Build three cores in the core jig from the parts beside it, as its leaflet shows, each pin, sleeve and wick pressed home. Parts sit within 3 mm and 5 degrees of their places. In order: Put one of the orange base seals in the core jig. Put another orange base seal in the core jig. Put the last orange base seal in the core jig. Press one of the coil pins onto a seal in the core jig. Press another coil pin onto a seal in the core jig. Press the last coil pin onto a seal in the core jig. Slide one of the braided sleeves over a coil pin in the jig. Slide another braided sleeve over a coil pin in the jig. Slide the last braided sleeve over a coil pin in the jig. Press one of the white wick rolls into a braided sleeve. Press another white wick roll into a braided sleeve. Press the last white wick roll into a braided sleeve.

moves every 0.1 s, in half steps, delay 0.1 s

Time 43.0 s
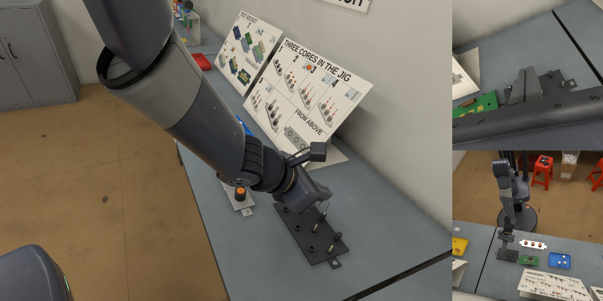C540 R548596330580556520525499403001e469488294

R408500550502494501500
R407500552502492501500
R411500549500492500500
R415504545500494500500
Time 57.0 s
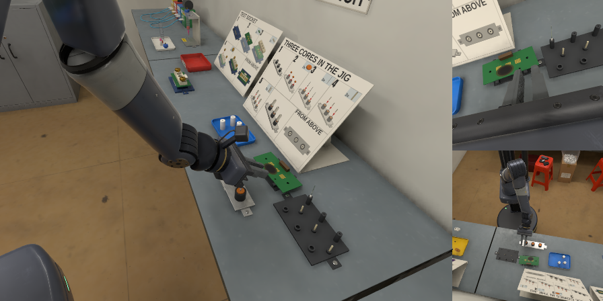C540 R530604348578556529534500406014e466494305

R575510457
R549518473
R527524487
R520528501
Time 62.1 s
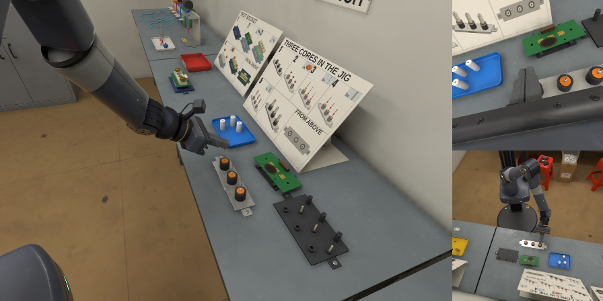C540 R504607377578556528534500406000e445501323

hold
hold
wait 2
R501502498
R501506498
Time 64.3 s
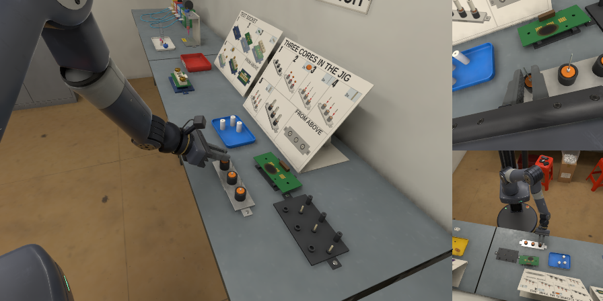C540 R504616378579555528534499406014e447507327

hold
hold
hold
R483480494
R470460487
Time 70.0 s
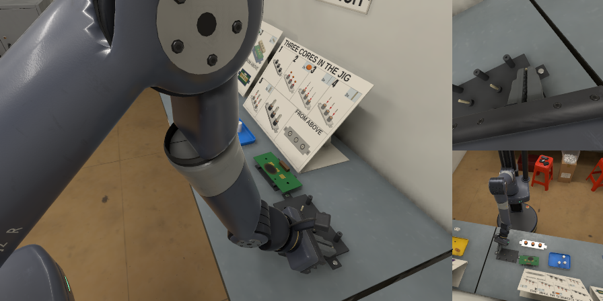C540 R559618311581557510513499401000e488504293

R482412513503496499490
R463432529501494498500
R439454546500492500500
R424474558500490500500
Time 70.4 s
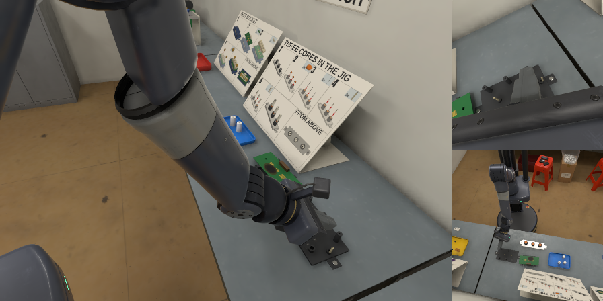C540 R551603318581557514517500402000e476492291

R420488563500490500500
R420494563500490500500
R418494562500490500500
R417494564500488500500
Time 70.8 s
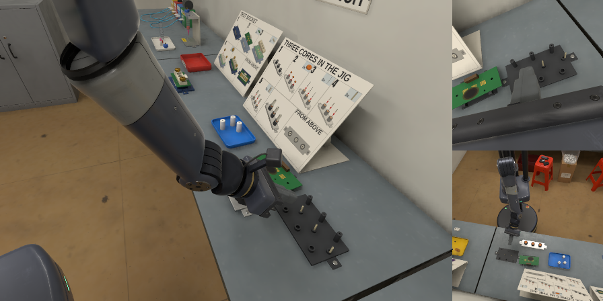C540 R533601332580557520525499403000e466489299

R417496564502488501500
R422500557502490501500
R429502552500492500500
R447510538500492500500
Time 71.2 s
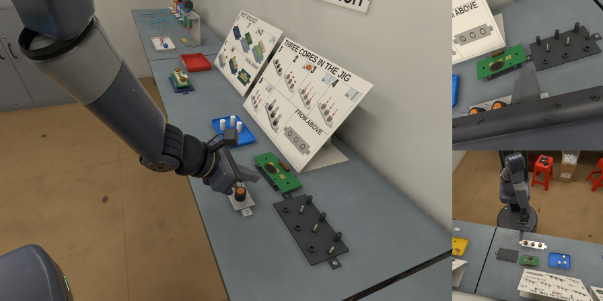C540 R516601345578557526532499405000e455488306

R468516524
R486512511
R496504503
hold
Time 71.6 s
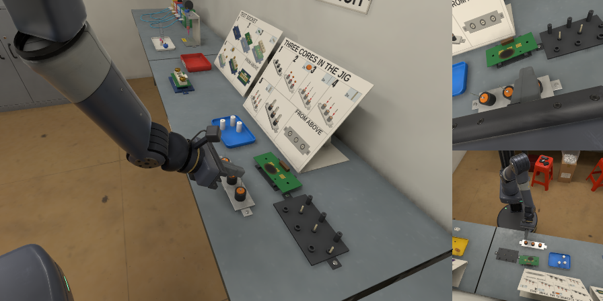C540 R512603348577557528534500406000e453490309

hold
hold
R521498475500502500514
R545498451500506500500
R565500432500510500500
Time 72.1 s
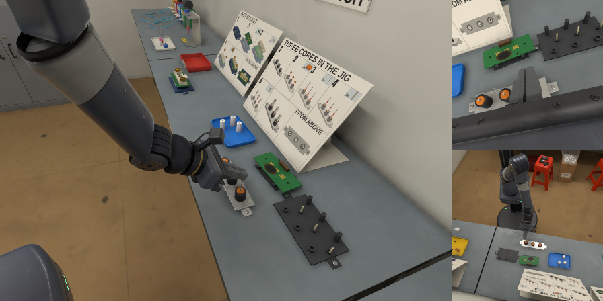C540 R516603343578557526532500405010e457490307

R574500423500512500500
R577500418500514500500
R579500414500514500500
R576502419500512500500
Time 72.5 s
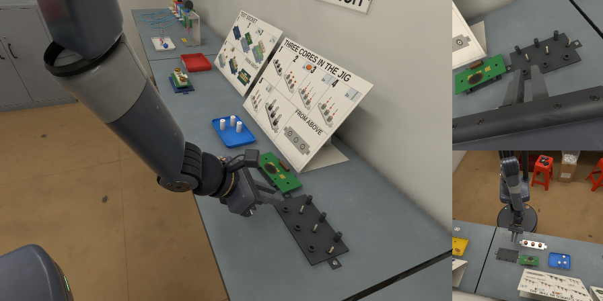C540 R533604326580558518523500403014e468490298

R575504421500512500500
R563514431500512500500
R550524445501510498500
R531532469
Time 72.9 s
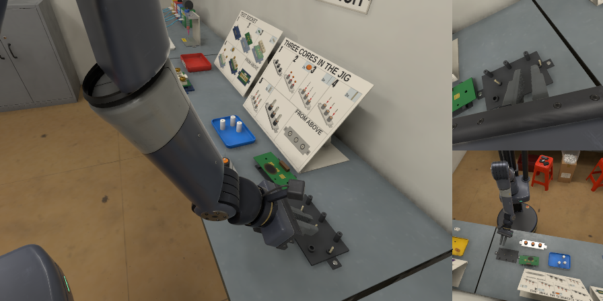C540 R547607312581557512515500401014e478493291

R515536487
R516536499
R521534502
R515522501
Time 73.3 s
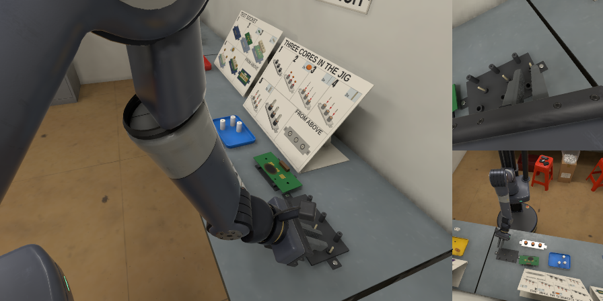C540 R552615311581557511514500401014e485501293

hold
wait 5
R500498500
hold
hold
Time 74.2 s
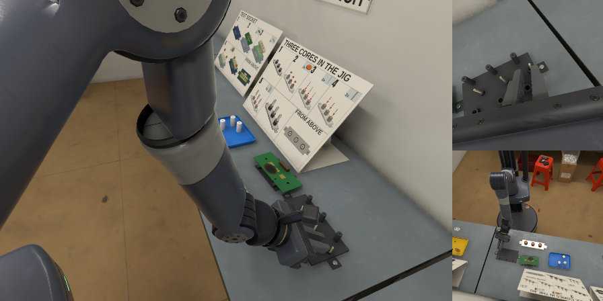C540 R552616311581557511514500401014e486502293

R498498499
hold
R501502498
R514514498
R528528498500500500496
R530530497
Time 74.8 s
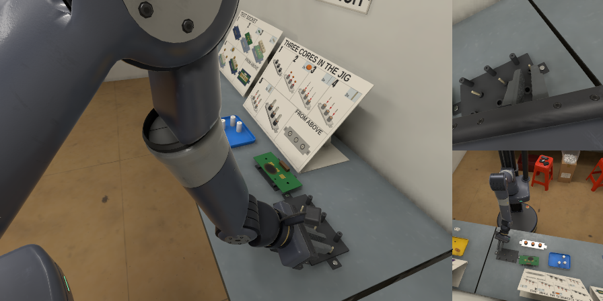C540 R556619311581557511514500401013e488505293

R525524499
R513512500
hold
hold
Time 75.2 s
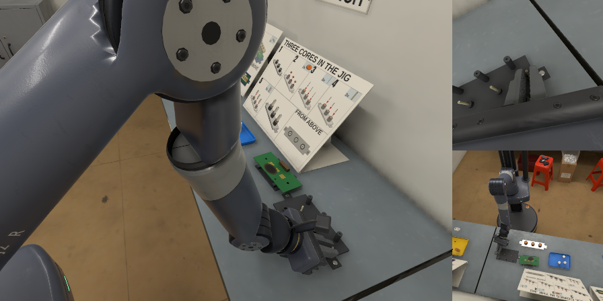C540 R559623311581557511514500401010e491509293

hold
hold
R499498497500500500490
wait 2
R498500499
hold
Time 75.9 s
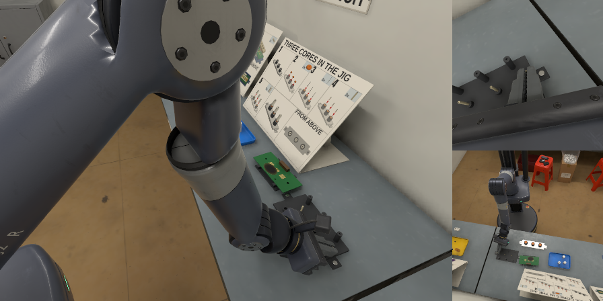C540 R559623311581557511514500401003e491508293

hold
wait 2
R498496499
R498494499
R498490499
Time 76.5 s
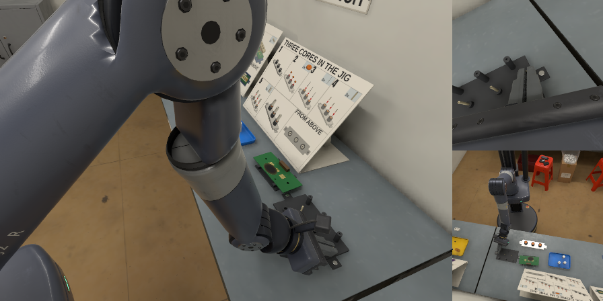C540 R559623311581557511514500401002e491508293

R498488499
hold
hold
hold
hold
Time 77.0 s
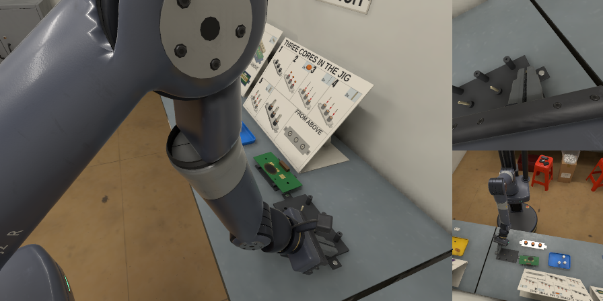C540 R559623311580558511514500401002e491508293

hold
R498486499
R499486497500500496500
R499484497
hold
R498482495501500494500
hold
R498482495501502494500
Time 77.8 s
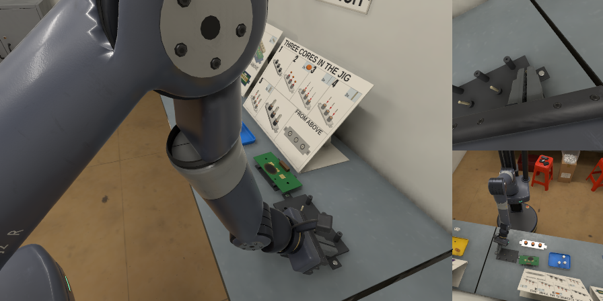C540 R559622311581558512515500401003e491508293

R499480493
R499480493501502494500
hold
hold
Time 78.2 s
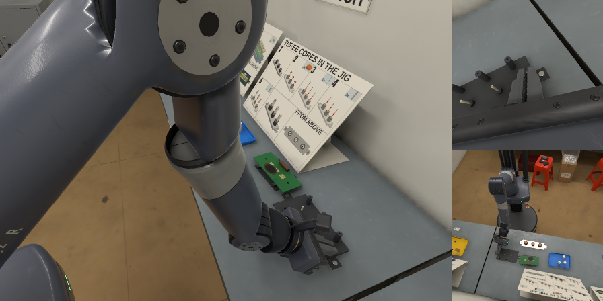C540 R559621311582556512515500401003e490507293

hold
hold
hold
hold
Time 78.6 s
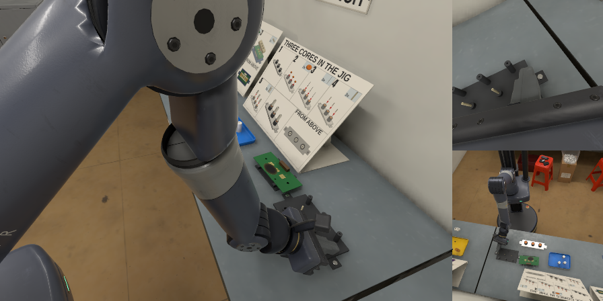C540 R559620310583555511514499401000e490507293

hold
hold
R499498497500500500514
hold
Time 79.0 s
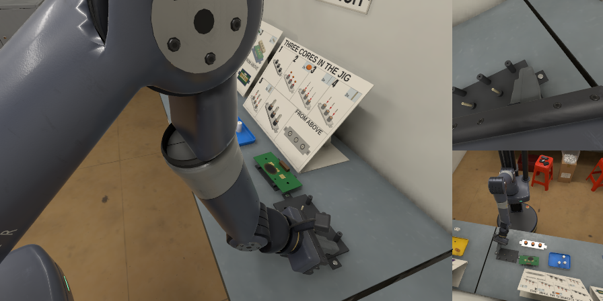C540 R559620310583555511514499401000e490507293

hold
hold
hold
hold
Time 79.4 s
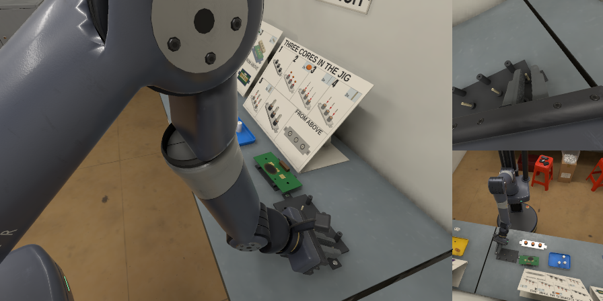C540 R559620310583555511514499401014e490507293

hold
R502500501501500503500
R505502503500500504500
R507504504500500504500
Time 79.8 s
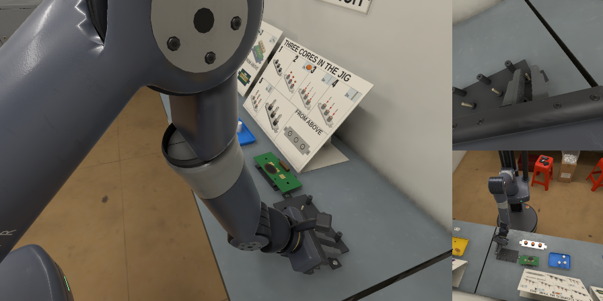C540 R560620311582556511514500401014e490507292

R507506504500500504496
R504510502
R500512500499500502500
R498508499
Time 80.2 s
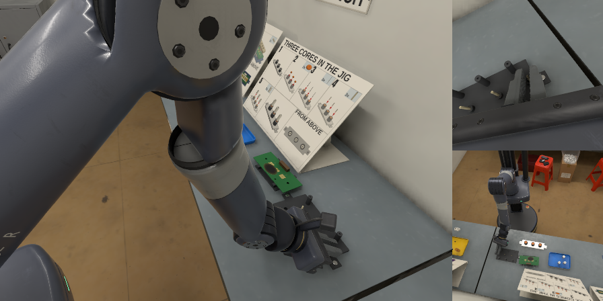C540 R561623311581558511514500401010e491508293

hold
hold
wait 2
R498498499500500500490
hold
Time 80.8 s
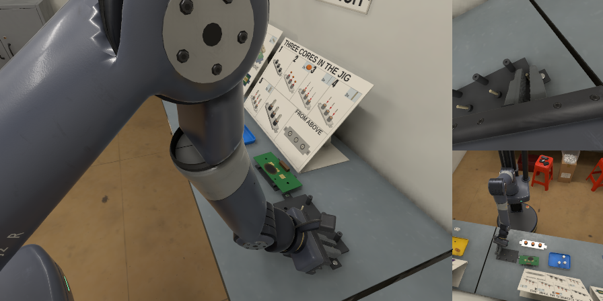C540 R561623311580558511514499401006e491509293

hold
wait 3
R501496498
R501492498501500498500
R500490500
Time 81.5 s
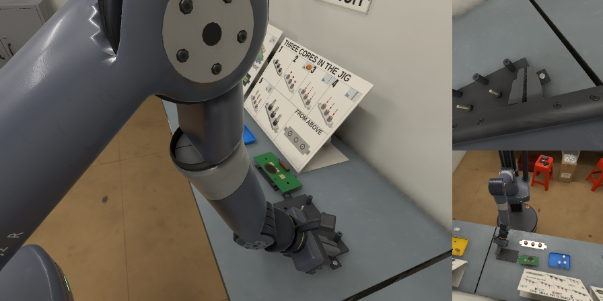C540 R561623311580559511514500401003e491509293

R500488500502500496500
R500486500
R500484500
hold
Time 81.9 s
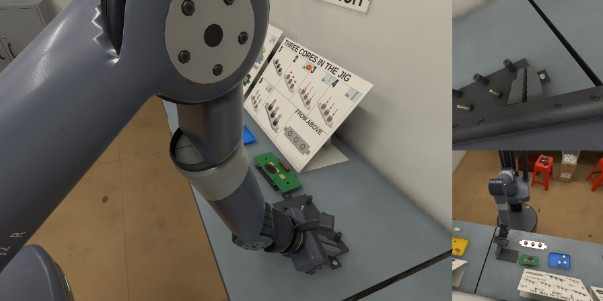C540 R561622311581557511514499401003e491509293

hold
R501488498500500496500
hold
hold
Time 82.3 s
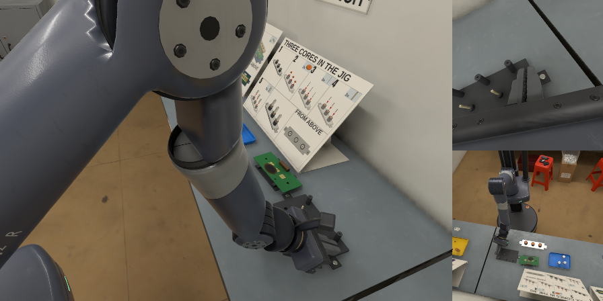C540 R560622311581557511514500401003e491508293

hold
R504498500497502496500
R504502502496500500500
R504506502493500501500
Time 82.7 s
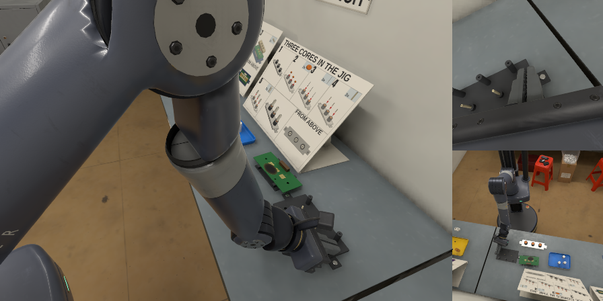C540 R560621311581557510514499401003e490508293

R502508501490500502500
R502506501488500501500
R500506500489500499500
R499506502489498499500
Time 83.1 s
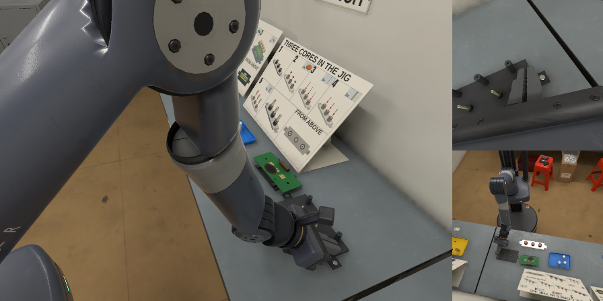C540 R561621311581558506513492401003e490508295

R499506502487498498500
R499506502487500498500
R499506502487500500500
R499506502487498500500
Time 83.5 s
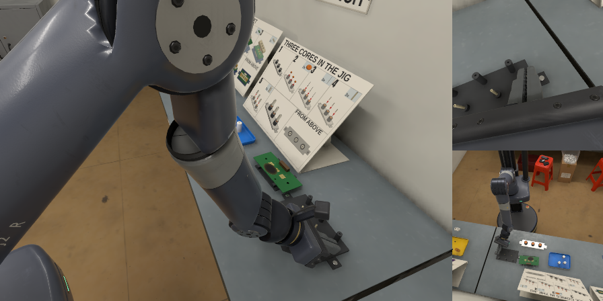C540 R561621312582557502513485402003e489509297

R499506502488498501500
R499506502488498501500
R499506502488498501500
R499506502491498500500
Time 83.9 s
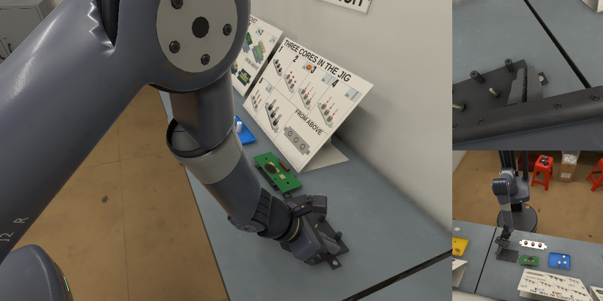C540 R561621312582557498513478403004e489509298

hold
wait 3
R499502502
R499500502
R499496502
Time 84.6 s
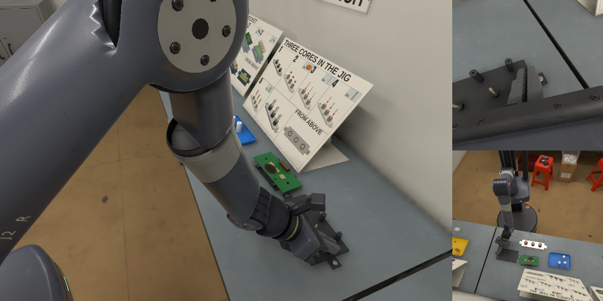C540 R561621312582557498513477404004e488509298

R499494502
R499490502
R498488504
hold
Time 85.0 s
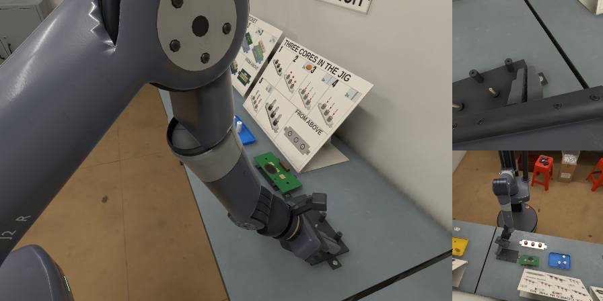C540 R561621312582558498514477404004e488509298

hold
hold
R498486504
R499484502
R499482502
